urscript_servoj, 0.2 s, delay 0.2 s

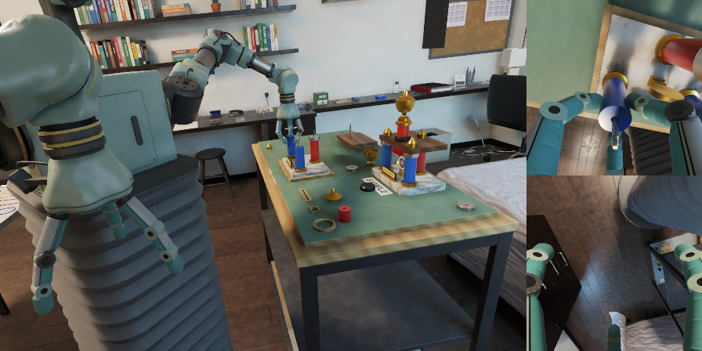R joints 95 38 -74 130 -120 127 139, 354 -147 234, 0 0 -100, 0 100 0, 142, tips 0 -82 147, 71 41 147, -71 41 147. L joints 53 130 -95 90 -82 68 -67, 12 720 125, 0 0 -100, 100 2 0, 28, tips 0 24 146, 20 -12 146, -17 -9 147. Torso joints 387. Base. Camera 728 -264 463, -62 69 -37, 77 63 -10
servoj([1.6580, 0.6672, -1.2908, 2.2737, -2.0865, 2.2202, 2.4284]) # right
rq_move(0) # right
set_thumb([0.000, -0.082, 0.147]) # right
set_index([0.071, 0.041, 0.147]) # right
set_middle([-0.071, 0.041, 0.147]) # right
servoj([0.9221, 2.2663, -1.6523, 1.5646, -1.4246, 1.1898, -1.1607]) # left
rq_move(205) # left
set_thumb([0.000, 0.024, 0.146]) # left
set_index([0.020, -0.012, 0.146]) # left
set_middle([-0.017, -0.009, 0.147]) # left
set_torso([0.387])
set_base([0.000, 0.000, 0.0000])

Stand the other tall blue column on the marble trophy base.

servoj([1.6582, 0.6659, -1.2909, 2.2737, -2.0867, 2.2206, 2.4294]) # right
servoj([0.9239, 2.2626, -1.6563, 1.5640, -1.4262, 1.1851, -1.1564]) # left
rq_move(207) # left
set_thumb([0.000, 0.025, 0.147]) # left
set_index([0.020, -0.012, 0.147]) # left
set_middle([-0.018, -0.009, 0.147]) # left
set_base([0.000, 0.000, 0.0002])
